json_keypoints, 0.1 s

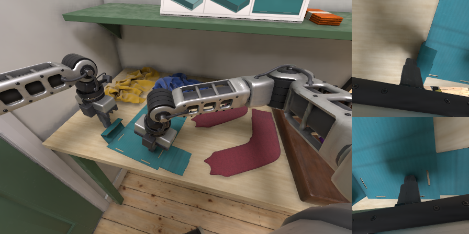R 403 -37 14, 17 18 -97, -66 -71 -25, 0. L 524 93 51, 0 0 -100, -68 -73 0, 0. Base. Head -18 45. Camera 116 -26 429, 68 -23 -70, -32 -95 0
{"right": {"points": [382.6, -58.8, 130.8, 409.5, -30.4, 16.9, 396.2, -44.6, 12.0]}, "left": {"points": [524.0, 93.0, 170.8, 517.2, 86.0, 50.7, 530.9, 100.6, 50.8]}, "base": [0.0, 0.0, 0.000], "head": [-0.323, 0.778]}

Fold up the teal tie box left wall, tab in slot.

{"right": {"points": [383.0, -58.9, 124.6, 409.4, -30.5, 10.6, 396.2, -44.7, 5.8]}, "left": {"points": [513.8, 80.2, 173.8, 506.5, 72.8, 53.8, 520.1, 87.4, 53.7]}, "base": [0.1, 0.1, 0.000], "head": [-0.324, 0.777]}
